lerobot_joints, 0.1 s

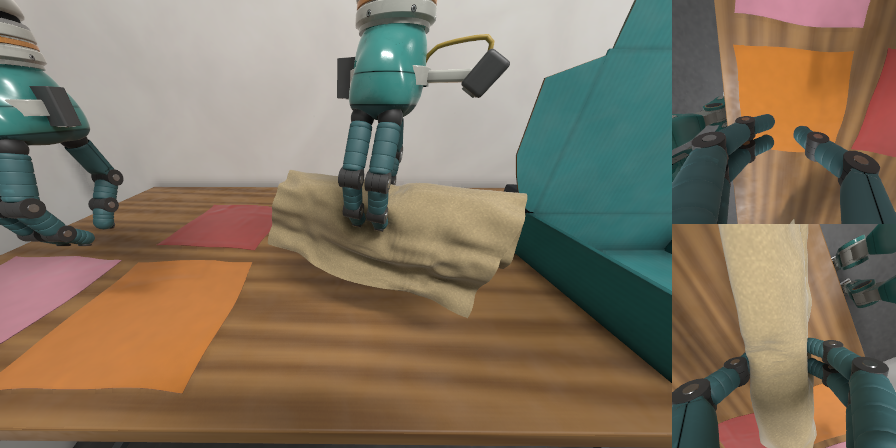R joints 87 39 -64 101 87 -96 -76, 428 -45 971, 1 0 -100, -91 42 -1, 43, tips 0 -33 146, 12 27 147, -12 28 147. L joints 94 78 -90 112 -82 75 52, 420 280 949, -1 1 -100, 100 0 -1, 19, tips 0 18 145, 12 -17 147, -12 -17 146. Torso joints 483. Base. Head 0 28. Camera 199 0 1067, 88 0 -47, 0 -100 0
{"right_j1.pos": 86.8, "right_j2.pos": 38.9, "right_j3.pos": -64.3, "right_j4.pos": 100.7, "right_j5.pos": 86.5, "right_j6.pos": -96.1, "right_j7.pos": -76.4, "right_grip.pos": 34, "right_thumb_x.pos": 0.0, "right_thumb_y.pos": -33.3, "right_thumb_z.pos": 145.5, "right_index_x.pos": 11.5, "right_index_y.pos": 26.6, "right_index_z.pos": 146.8, "right_middle_x.pos": -11.5, "right_middle_y.pos": 27.8, "right_middle_z.pos": 146.8, "left_j1.pos": 94.0, "left_j2.pos": 77.8, "left_j3.pos": -90.1, "left_j4.pos": 111.9, "left_j5.pos": -82.2, "left_j6.pos": 74.7, "left_j7.pos": 51.7, "left_grip.pos": 15, "left_thumb_x.pos": 0.0, "left_thumb_y.pos": 18.3, "left_thumb_z.pos": 145.3, "left_index_x.pos": 11.5, "left_index_y.pos": -17.3, "left_index_z.pos": 146.7, "left_middle_x.pos": -11.5, "left_middle_y.pos": -17.4, "left_middle_z.pos": 146.3, "t1.pos": 483.1, "forward.pos": 0.0, "left.pos": 0.0, "turn_left.pos": 0.0, "pan.pos": 0.1, "tilt.pos": 28.0}

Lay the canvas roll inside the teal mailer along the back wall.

{"right_j1.pos": 86.3, "right_j2.pos": 42.5, "right_j3.pos": -62.9, "right_j4.pos": 102.9, "right_j5.pos": 87.8, "right_j6.pos": -97.1, "right_j7.pos": -70.2, "right_grip.pos": 23, "right_thumb_x.pos": 0.0, "right_thumb_y.pos": -15.9, "right_thumb_z.pos": 141.6, "right_index_x.pos": 11.5, "right_index_y.pos": 12.8, "right_index_z.pos": 143.3, "right_middle_x.pos": -11.5, "right_middle_y.pos": 14.7, "right_middle_z.pos": 143.5, "left_j1.pos": 94.0, "left_j2.pos": 77.8, "left_j3.pos": -90.1, "left_j4.pos": 111.9, "left_j5.pos": -82.2, "left_j6.pos": 74.7, "left_j7.pos": 51.8, "left_grip.pos": 15, "left_thumb_x.pos": 0.0, "left_thumb_y.pos": 18.6, "left_thumb_z.pos": 145.1, "left_index_x.pos": 11.5, "left_index_y.pos": -17.2, "left_index_z.pos": 146.8, "left_middle_x.pos": -11.5, "left_middle_y.pos": -17.2, "left_middle_z.pos": 146.2, "t1.pos": 483.1, "forward.pos": -0.1, "left.pos": 0.0, "turn_left.pos": 0.0, "pan.pos": 0.1, "tilt.pos": 28.0}
